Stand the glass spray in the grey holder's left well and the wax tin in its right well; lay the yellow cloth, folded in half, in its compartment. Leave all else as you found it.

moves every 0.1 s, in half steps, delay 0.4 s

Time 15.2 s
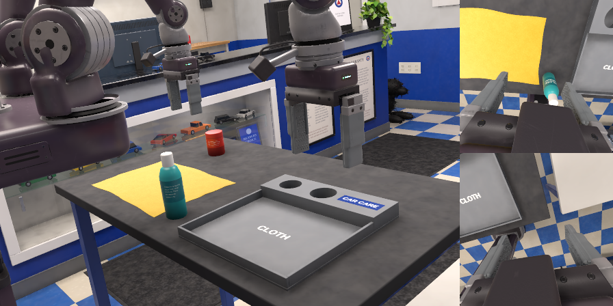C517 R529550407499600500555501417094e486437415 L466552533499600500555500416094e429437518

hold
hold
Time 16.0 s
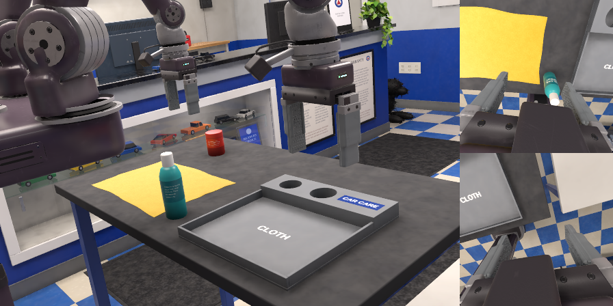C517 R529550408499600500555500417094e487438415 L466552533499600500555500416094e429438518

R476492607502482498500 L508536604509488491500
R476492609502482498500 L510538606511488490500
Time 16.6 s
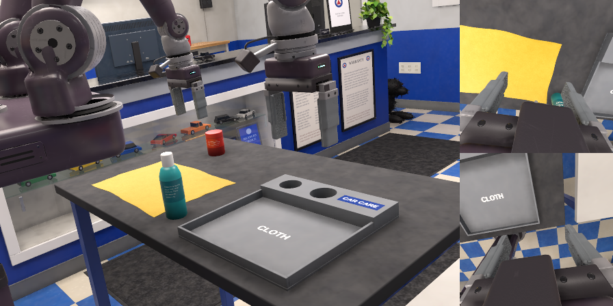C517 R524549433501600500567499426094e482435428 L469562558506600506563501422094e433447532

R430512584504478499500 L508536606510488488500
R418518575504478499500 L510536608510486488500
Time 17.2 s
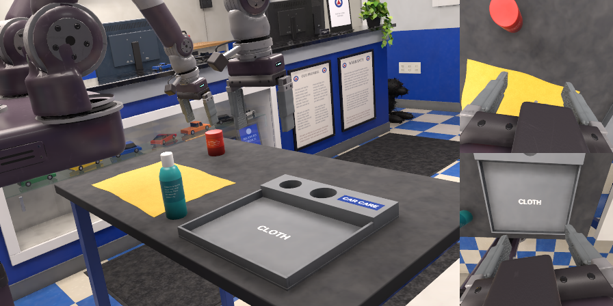C517 R507551463502600502582499443094e475434443 L473575592515598517573501432094e434464551

R410524560504480501500 L507522572509492493500
R408522561504478501500 L505514548507494495500
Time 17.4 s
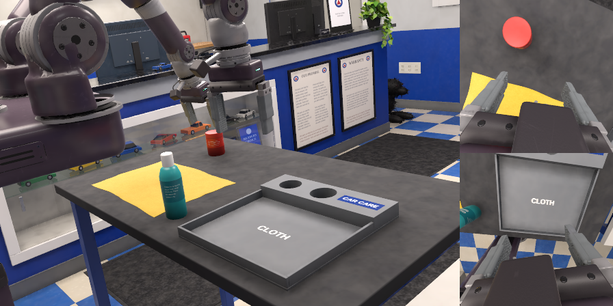C517 R498554470503600503586499449094e471434447 L474579604517597520576500435094e434472556

R408522561504478501500 L502504524
R408522561504480499500
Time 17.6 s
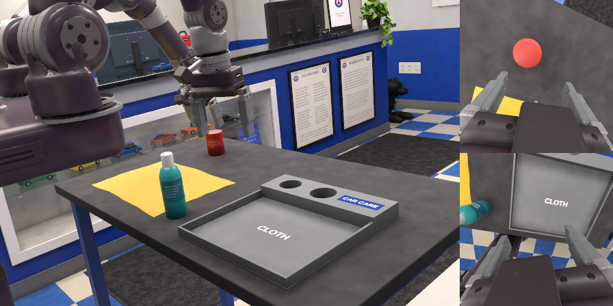C517 R488556477503600504590499456094e467435452 L475583614519595524579500439094e434479560

R412522560504480499500
R417520555504482501500
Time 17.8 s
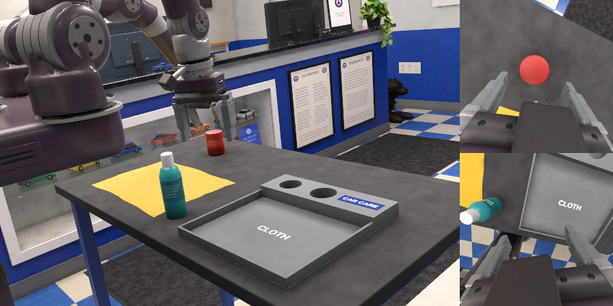C517 R479559484503600505593499463094e463437458 L476585620520594526580500440094e433484563

R436516542504486501500
R456510527502490502500
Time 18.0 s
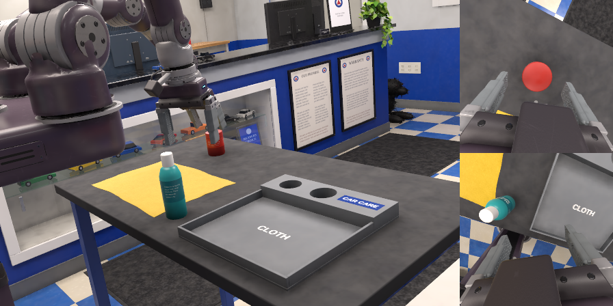C517 R470562490503600506595499470094e458439463 L476585621520594527580500441094e433484563

R477504512
R492500501
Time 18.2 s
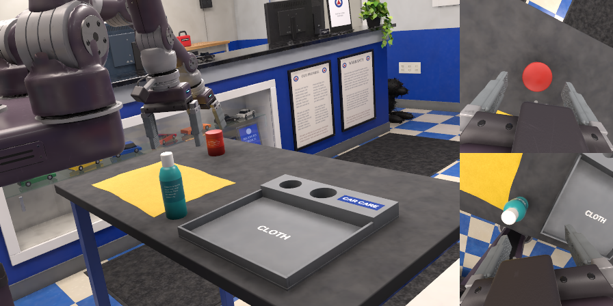C517 R461564496503600507597499476094e453441468 L476585621520594527580500441094e433484563

hold
hold
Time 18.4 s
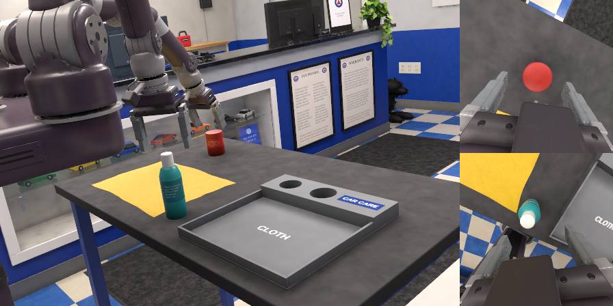C517 R456565500503600508598499480094e450442470 L476585621520594527580500441094e433484563

hold
hold
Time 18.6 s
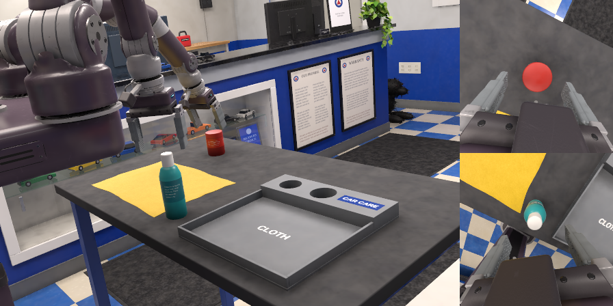C517 R455565500502600508598500480094e449443471 L476585621520594527580500441094e433484563

L499496496
R499498494
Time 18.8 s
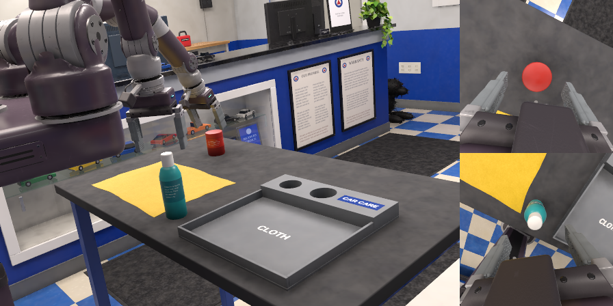C517 R455565500502600508598500481094e449443471 L476585621520594527580500441094e433484563

hold
L499496496
hold
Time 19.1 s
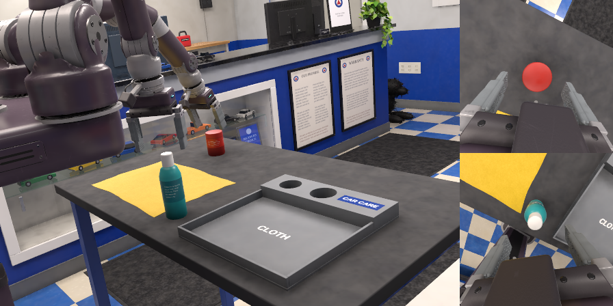C517 R455565500502600508598500480094e449443471 L476585621520594527580500441094e433484563

hold
R500516502502500500496
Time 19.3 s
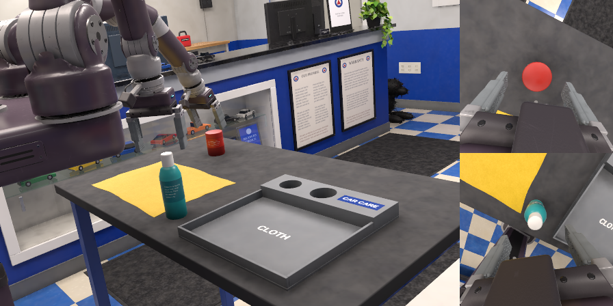C517 R455565500502600508598500480094e449443470 L476585621520594527580500441094e433484563

R501534506502500500489 L500500498500500500495
R502550510 L502512500
R502558512500500500494 L504526501502500500490
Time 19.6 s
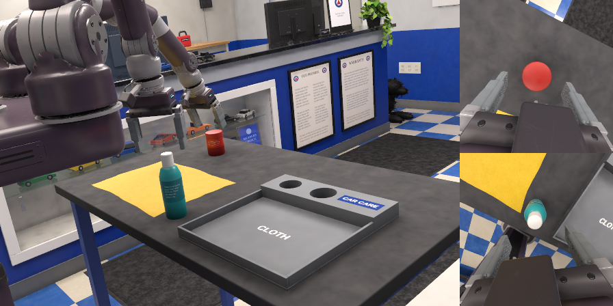C517 R455565500502600508598500480094e449443470 L476585620520594527580500441094e433484563

R504562512 L507540505
R504560512502500500496 L509546507500500500496
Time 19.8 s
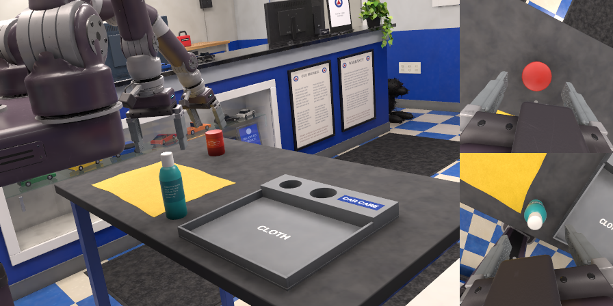C517 R455568500502600509598500481083e450445473 L476585620520594527580500441094e433484563

R501552508 L507542505
R501538506 L504530501
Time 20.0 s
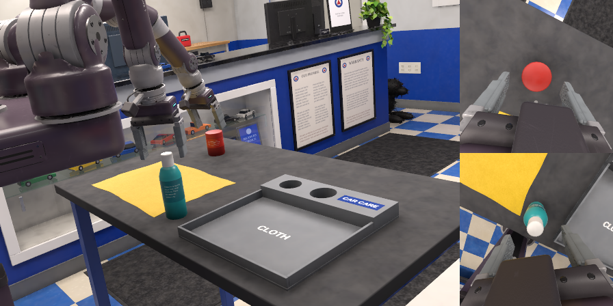C517 R455574502502600508598500480077e451451478 L476587621520594527581500441082e434487563

R500520502 L502514500
hold
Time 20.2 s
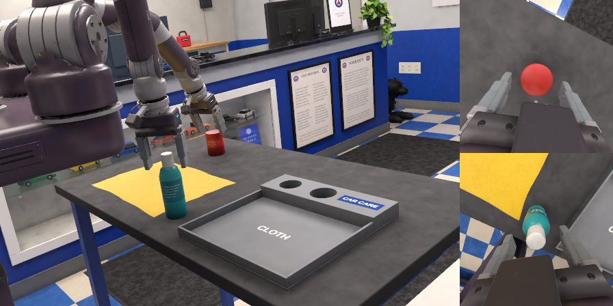C517 R456580504502600508598500480073e452457482 L477592622520594527581500441078e434493564

Re501504496
R499498496500500500471 L499498496502500500471
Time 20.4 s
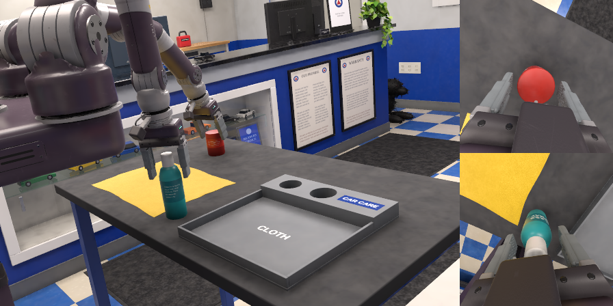C517 R456586505502600508598500480073e452461484 L478597623520594527581500441078e435497564

hold
hold
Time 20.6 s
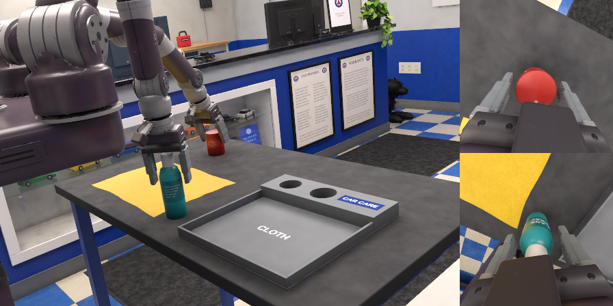C517 R456588505502600509598500480073e452462484 L478598623520594527581500441078e435498564

hold
R500494498 L500494498
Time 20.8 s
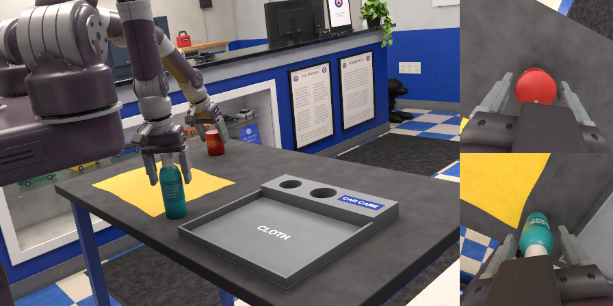C517 R456588505502600509598500480071e452462484 L478598623520594528581500441078e435498564

R500478498 L500480498
R502456498502500500490 L500462498
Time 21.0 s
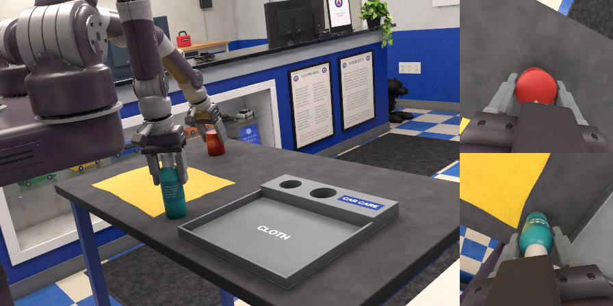C517 R456588505502600509598500481051e452462484 L478598622520594528581500441059e435498564

R514434498 L499442496
R532424499500504500500 L497430494
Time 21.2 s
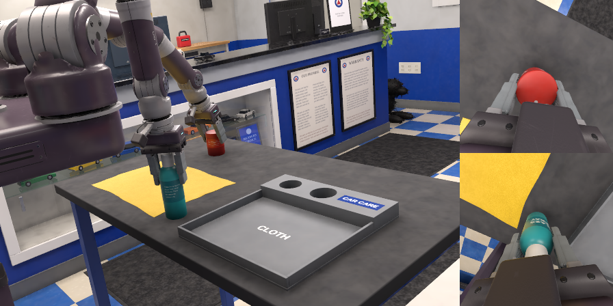C517 R456587505502600508598500480051e452462484 L478598622520594528581500441058e435498564

R563438503500516500500 L499438496
R592462504500524500500 L500458498
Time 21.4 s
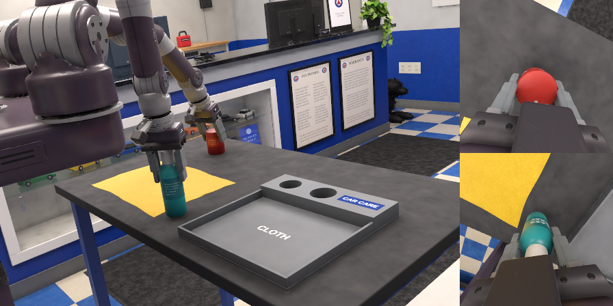C517 R457583505502600509598500480051e452458482 L478595623520594528581500441058e435495564

R608482508500526500500 L500480500
R611492509500524500500 L500492498
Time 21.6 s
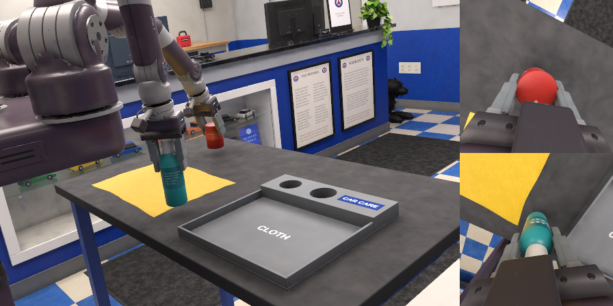C517 R460575505502600509598500479051e453452478 L478588622520594528581500441058e434488563

R604500506500524498500
R598502505500524498500
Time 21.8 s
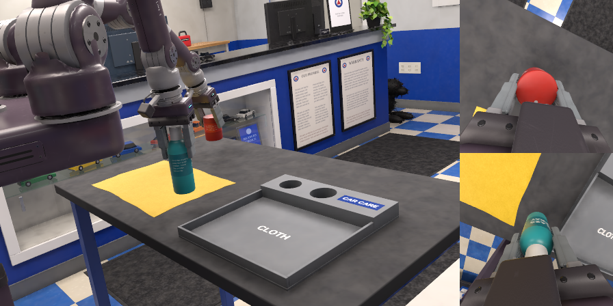C517 R469571506502600509596501471051e459449475 L478583622520594528581500441058e434485563

R594504504500524498500
R594504506502524498500
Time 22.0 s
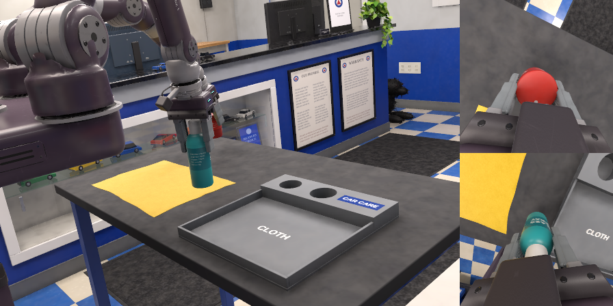C517 R480571507502600508593501463051e465451474 L478583623520594528581500441058e434484563

R594506506502522498500
R594508506500522498500
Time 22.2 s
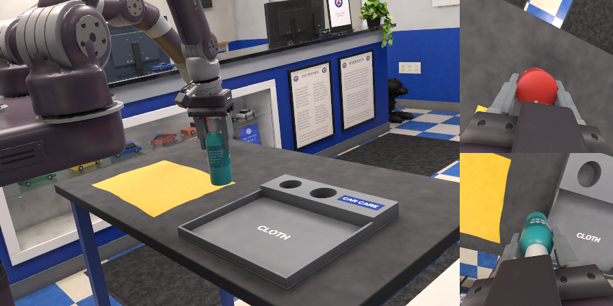C517 R491571508503600508589501455051e471453474 L478583622520594528581500441058e434484563

R592508506500522498500
R588508505502522498500
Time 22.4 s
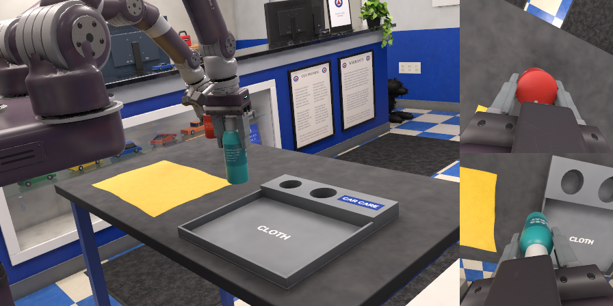C517 R503572509504600508584501445051e476456473 L478583622520594528581500441058e434484563

R571504501502516500500
R549502501502512500500
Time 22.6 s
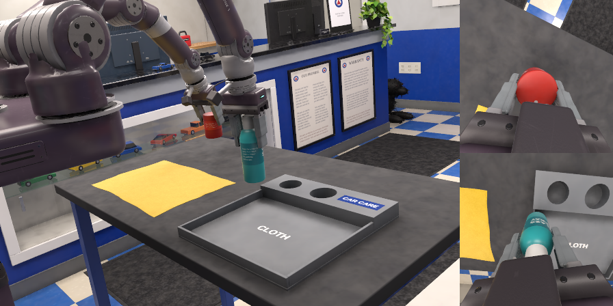C517 R513573510505600507579500439051e482459473 L478583622520594528581500441058e434484563

R526500500
R508498499500502498500
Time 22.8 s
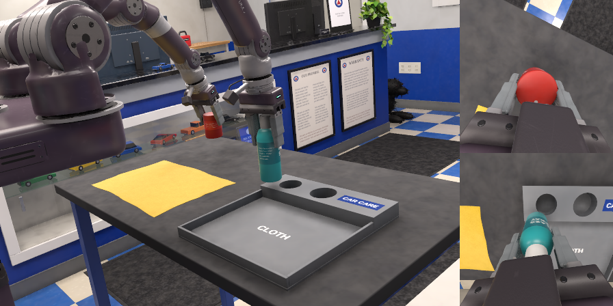C517 R520574511505600507575500434051e486463473 L478583622520594528581500441058e434484563

hold
hold
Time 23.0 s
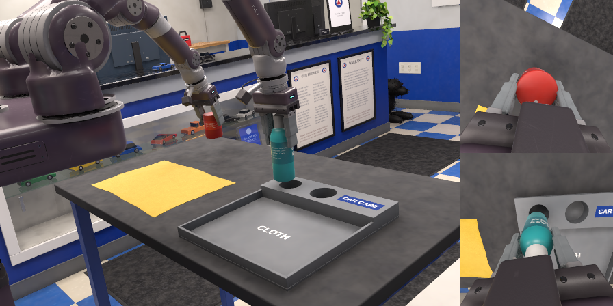C517 R526575511505600507572501431051e489466473 L478583622520594528581500441058e434484563

R498504498
R496512499
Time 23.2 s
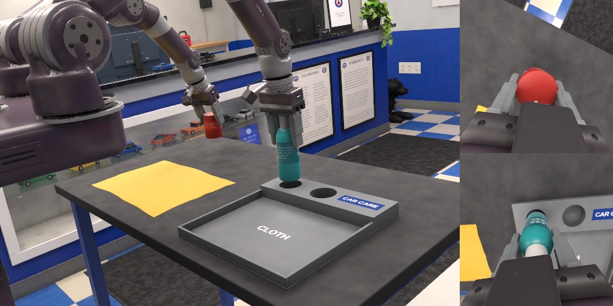C517 R527575511506600506572500430051e490466473 L478583622520594528581500441058e434484563

R496520499
R498526498
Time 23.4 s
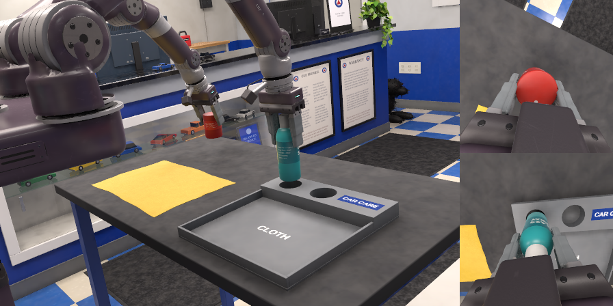C517 R527575511506600506572500430051e490467473 L478583622520594528581500441058e434484563

R500530498
R499530496
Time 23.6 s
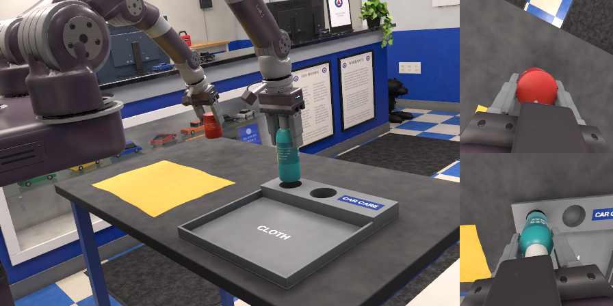C517 R526576511506600506572500430051e490468473 L478583622520594528581500441058e434484563

R500526498
R498522498
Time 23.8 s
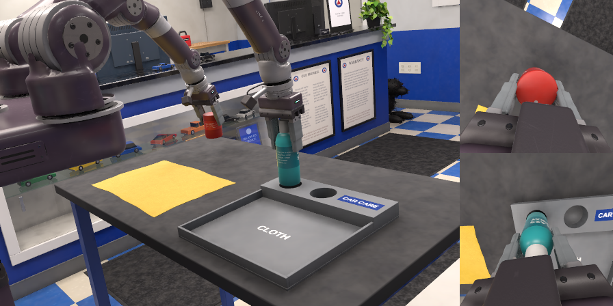C517 R526580512506600506572500430051e490470474 L478583622520594528581500441058e434484563

R497510496
R499500496
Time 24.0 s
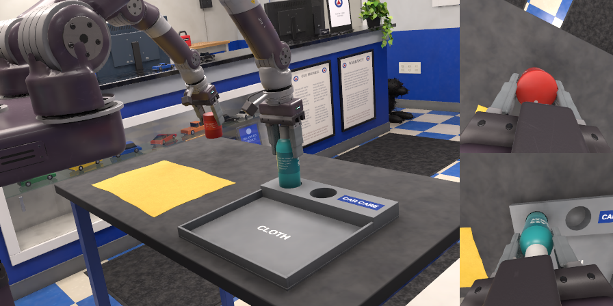C517 R526583512506600506572500430051e491473475 L478583622520594528581500441058e434484563

hold
hold
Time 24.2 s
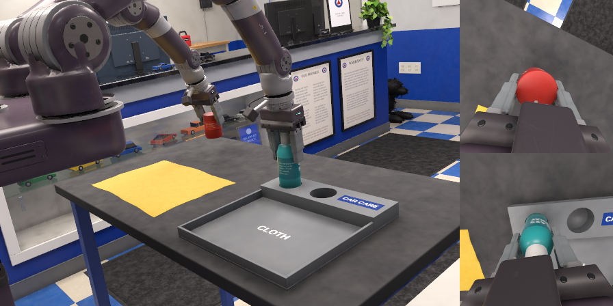C517 R526586512506600506572500430051e491475475 L478583622520594528581500441058e434484563

R500498498500500500519 L500476498
R498496498 L498452498
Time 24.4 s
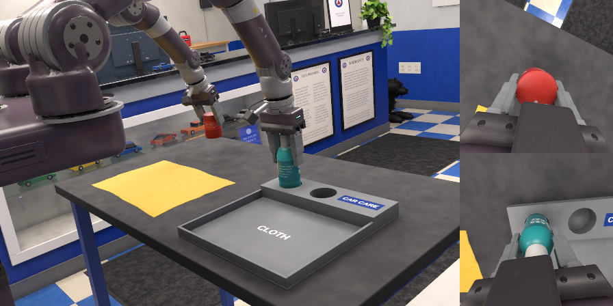C517 R526587512506600506572500430051e492475475 L478583622520594528581500441058e434484563

R495480495 L497424496
R495460491 L497404496
R492434487 L499390496
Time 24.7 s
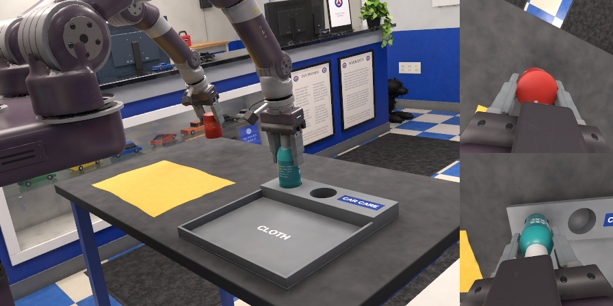C517 R526587512506600506572500430051e492475475 L478582622520594528581500441058e434483562

R489416483 L501390492
R496406472500504500500 L512400470498502500500
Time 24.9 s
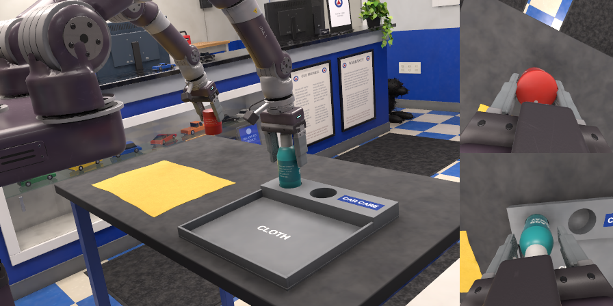C517 R526585512506600506572500430070e491474475 L478574623520594528581500441058e433477561

R506410459500508500500 L524418446500506498500
R521426438500512500500 L537450422500508500500
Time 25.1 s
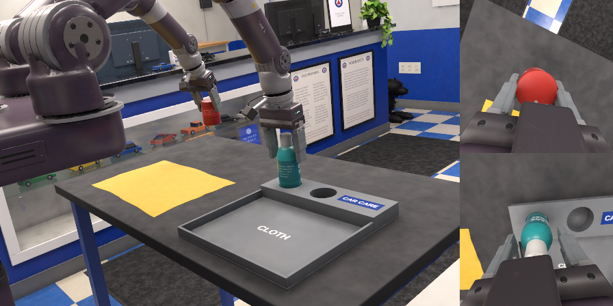C517 R526581511506600506572500430070e490468473 L478566623520594528581500441058e431470559

R535446422498516500500 L546478406500508500500
R545466410498522502500 L551494399498510500500
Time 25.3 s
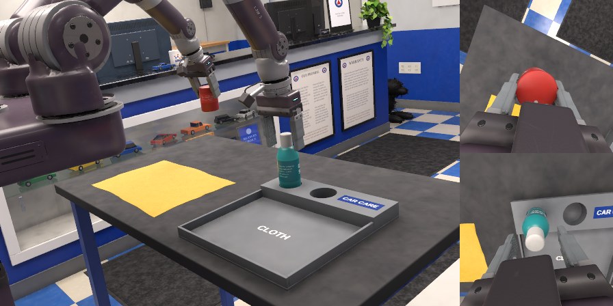C517 R525569509506600507571500430070e488460470 L479553621521594528580500440058e430463556

R549482408500528502500 L551498399498510500500
R546492406500528500500 L549498397500510500500
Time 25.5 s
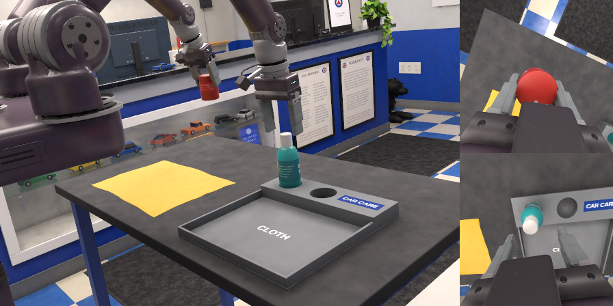C517 R527561503507600507568500427070e487454465 L482547613522594527578500438058e431457551

R546496404498526498500 L547496398500510498500
R546498402498526500500 L547498398498510500500
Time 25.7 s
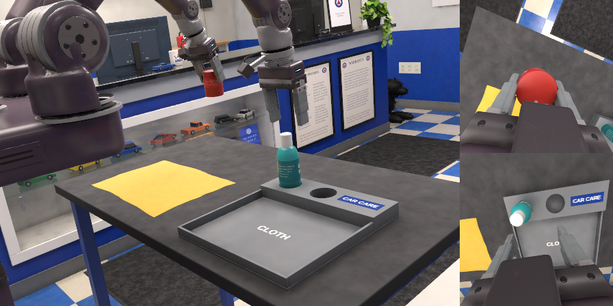C517 R530557496507600506564500423070e488450459 L487546605522594527577500436058e433454546

R546500404498526500500 L547498400498510500500
R548502406498526500500 L547498400500510500500
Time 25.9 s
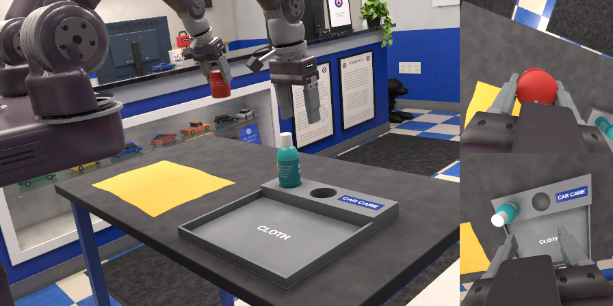C517 R536556487507600506556501417070e490449454 L492547595523594526575500434058e436452541

R548504406498526498503 L549498399500510498500
R546510406500526498500 L547496400500510498500
